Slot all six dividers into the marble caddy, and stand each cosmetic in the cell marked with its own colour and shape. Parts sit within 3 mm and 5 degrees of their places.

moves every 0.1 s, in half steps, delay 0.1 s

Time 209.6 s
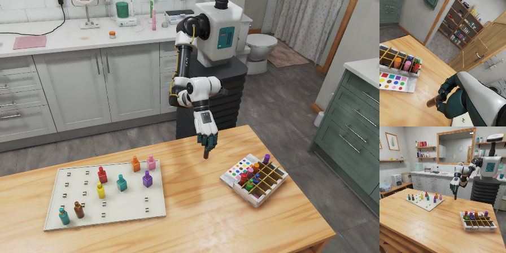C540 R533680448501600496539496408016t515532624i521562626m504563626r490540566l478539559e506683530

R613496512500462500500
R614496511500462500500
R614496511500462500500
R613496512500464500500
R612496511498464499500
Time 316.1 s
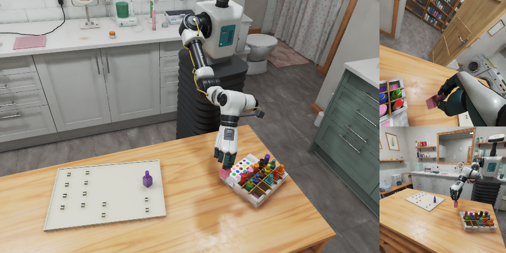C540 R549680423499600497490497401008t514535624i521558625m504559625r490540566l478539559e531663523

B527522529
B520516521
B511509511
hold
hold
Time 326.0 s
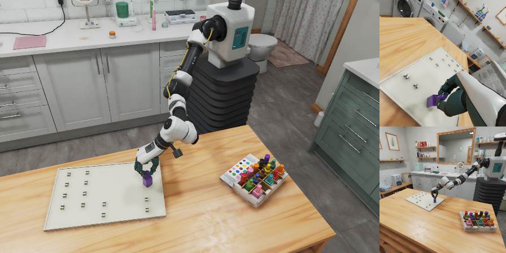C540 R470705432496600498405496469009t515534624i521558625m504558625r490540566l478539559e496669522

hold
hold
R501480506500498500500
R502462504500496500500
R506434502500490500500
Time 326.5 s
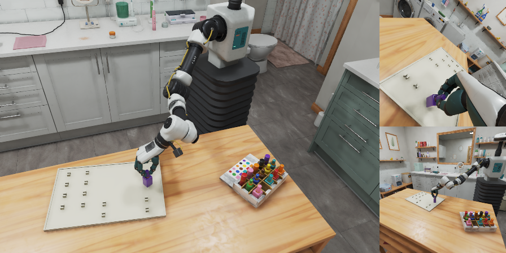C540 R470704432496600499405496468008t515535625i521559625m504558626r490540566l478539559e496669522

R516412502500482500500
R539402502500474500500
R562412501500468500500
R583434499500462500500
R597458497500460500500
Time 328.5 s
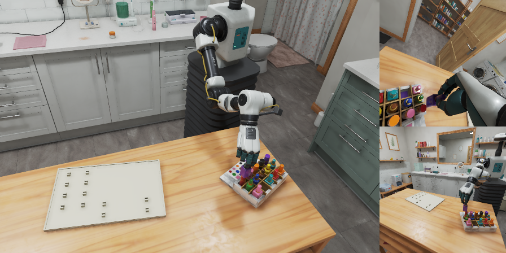C540 R566680427500600497501497400008t515535625i521559625m504558626r490540566l478539559e543673519

R588496499500470500500
R564494501498478499500
R542494501498486499500
R520496503498492499500
hold
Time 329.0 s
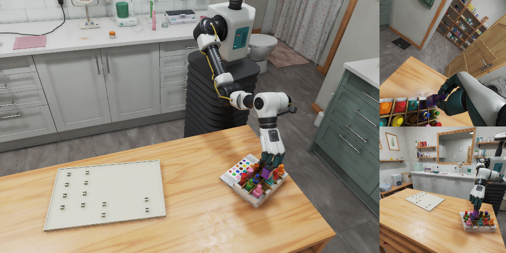C540 R584680426500600497522497403008t515535625i521559625m504558626r490540566l478539559e555668519

hold
hold
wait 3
R503508500
R504522498500500503500
R504540498
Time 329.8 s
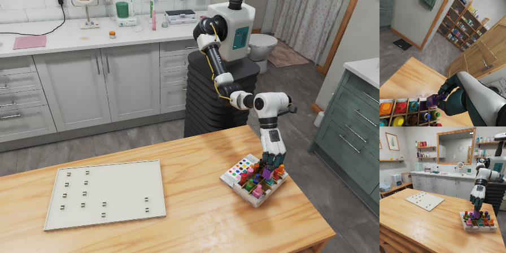C540 R584681425501600496523496403008t515535625i521559625m504558626r490540566l478539559e555668519

R503552500500498503500
R502554501
R500544503499500502500
R502528504499500502500
R501516506
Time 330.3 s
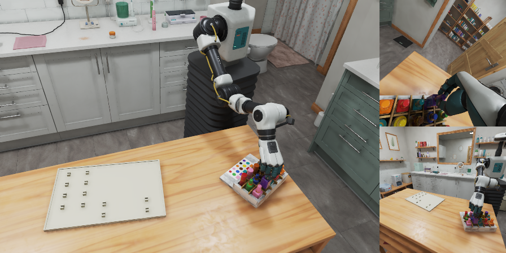C540 R585693424499600497524497403008t515535625i521559625m504558626r490540566l478539559e554671521

R500504503499500502500
R500498503
hold
hold
hold
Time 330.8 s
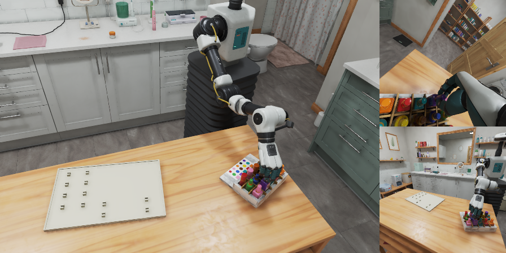C540 R585696425498600497524497403008t515535625i521559625m504558626r490540566l478539559e554672522

R499498504
R498502506
R498508506
R499514504
R500520503
R500522503
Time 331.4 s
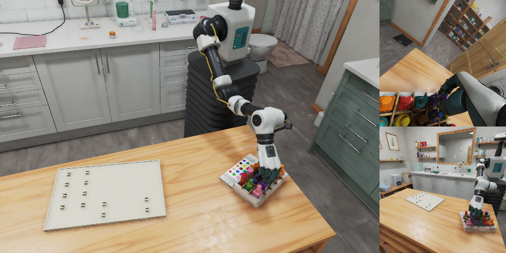C540 R584700425498600497524497403008t515535625i521559625m504558626r490540566l478539559e554673523

R500520503
R500518503
R502512501
R502506501
hold
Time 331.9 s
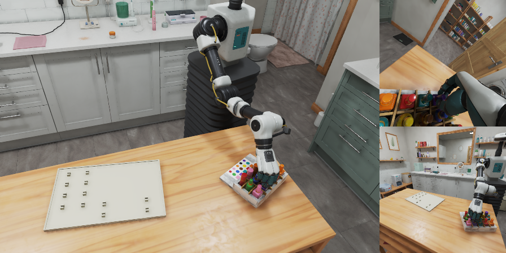C540 R584705425498600497524497403008t515535625i521558625m504558626r490540566l478539559e553674524

hold
Rt499500500i500500501m501500500
Rt499500500i500499500m501500500
Rt500499500i500501500m500501500
R500496503t500498500i500503500m499503500
R499484504t500496500i499505500m499505500
R499466504t500494500i501507500m500506500
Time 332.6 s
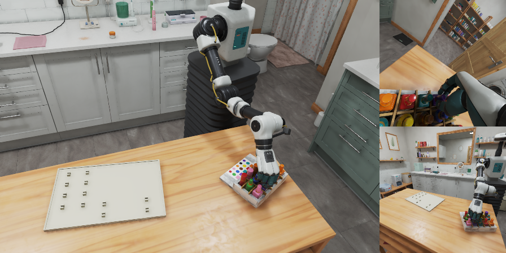C540 R584704425498600497524497403013t515533625i521561626m504561626r490540566l478539559e553674524

R500438507i502504500m502504500
R500418513
R498414526
R497426540i501500500
R497444545m501500500
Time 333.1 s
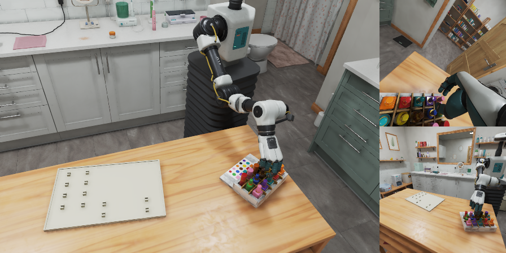C540 R584687429498600496524497403023t515527625i523566626m506566626r490540566l478539559e554673523

R496460542
R496476532t500501500
R498484523
hold
hold
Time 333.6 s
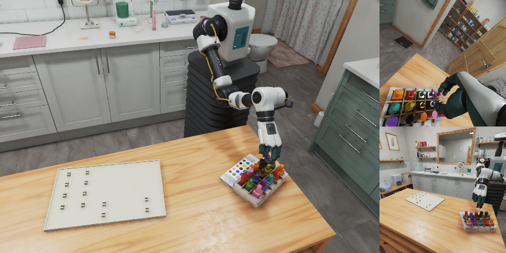C540 R583681436498600496524497403023t515528625i524566626m506566626r490540566l478539559e555675525

hold
hold
R500494517t500495500i500504500m500505500
R498490533t500483500i500516500m500517500
R496486559t500482500i500518500m500518500
R493482580
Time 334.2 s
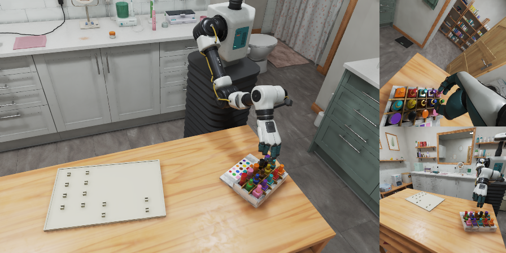C540 R583680440498600496524497403042t515518625i524576626m506576626r490540566l478539559e555678528

R491482588t500494499
R491482583m500501499
R493486570
R495488554
R497490538
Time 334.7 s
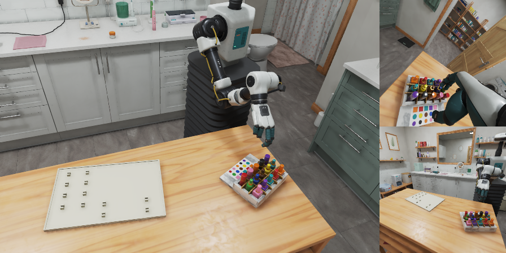C540 R580677460498600496524497403060t515509624i524584626m506584625r490540566l478539559e558685538

R498494526
hold
hold
R500496503
hold
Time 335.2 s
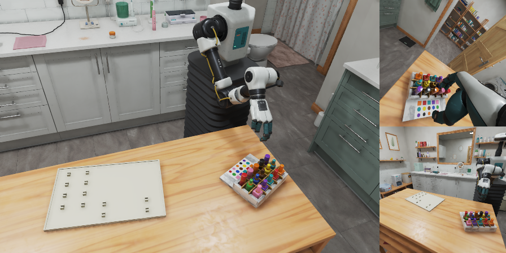C540 R580676464498600496524497403060t515509624i524584626m506584625r490540566l478539559e558686540

hold
hold
hold
hold
hold
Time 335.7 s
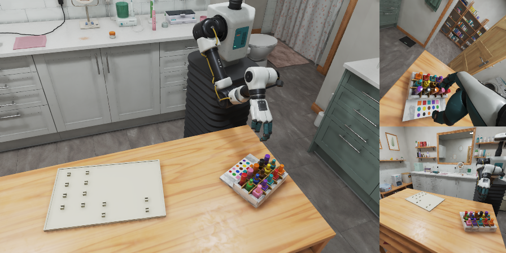C540 R580676464498600497524497403060t515509624i524584626m506584625r490540566l478539559e558686540

hold
hold
hold
hold
hold
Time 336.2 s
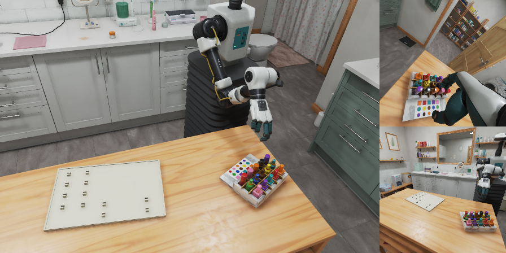C540 R580676464498600497524497403060t515509624i524584626m506584625r490540566l478539559e558686540

done
